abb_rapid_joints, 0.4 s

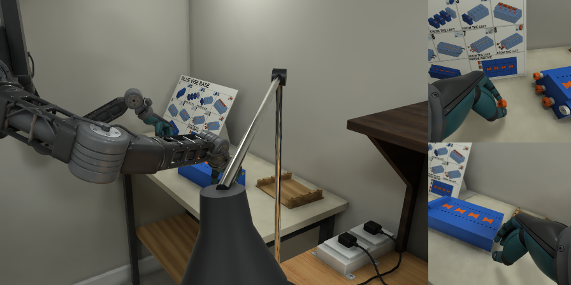R joints 66 42 -84 79 86 -35 17, 634 -143 55, -13 35 -93, 93 36 1, 20, tips 15 29 124, 23 64 125, 6 64 125, -10 40 66. L joints 7 12 -1 111 15 -82 45, 543 241 57, 6 -46 -89, -86 -47 19, 7, tips 15 -32 124, 15 -63 126, 7 -45 63, -10 -43 56. Torso joints 429. Base. Camera 271 -1178 595, 29 89 -34, 95 -31 0
T_ROB_R: MoveAbsJ [66.1,42.5,-84.2,79.1,86.1,-35.1,16.6], vmax, fine, tool0;
T_ROB_R: g_MoveTo 20.0;
T_ROB_R: Set_thumb [15.0,29.1,124.0];
T_ROB_R: Set_index [23.3,63.9,125.0];
T_ROB_R: Set_middle [6.4,64.3,124.8];
T_ROB_R: Set_ring [-10.2,40.2,65.8];
T_ROB_L: MoveAbsJ [6.8,12.1,-0.7,110.9,15.1,-82.4,45.3], vmax, fine, tool0;
T_ROB_L: g_MoveTo 7.3;
T_ROB_L: Set_thumb [15.1,-31.8,124.3];
T_ROB_L: Set_index [15.2,-62.7,125.6];
T_ROB_L: Set_middle [6.5,-45.5,63.2];
T_ROB_L: Set_ring [-10.0,-42.5,56.2];
Set_torso [428.6];
Set_base [0.0,0.0,0.0];

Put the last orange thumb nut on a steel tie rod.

T_ROB_R: MoveAbsJ [66.2,42.4,-84.2,79.0,86.1,-35.1,16.7], vmax, fine, tool0;
T_ROB_R: Set_thumb [15.1,28.9,124.0];
T_ROB_R: Set_middle [6.4,64.5,124.9];
T_ROB_R: Set_ring [-10.2,40.2,65.9];
T_ROB_L: MoveAbsJ [4.1,13.2,-10.0,111.1,22.5,-67.6,61.2], vmax, fine, tool0;
T_ROB_L: g_MoveTo 0.0;
T_ROB_L: Set_thumb [15.9,-40.0,122.0];
T_ROB_L: Set_index [16.2,-54.0,123.3];
T_ROB_L: Set_middle [6.5,-45.5,63.1];
T_ROB_L: Set_ring [-9.9,-42.6,56.2];
Set_base [0.1,0.1,0.0];
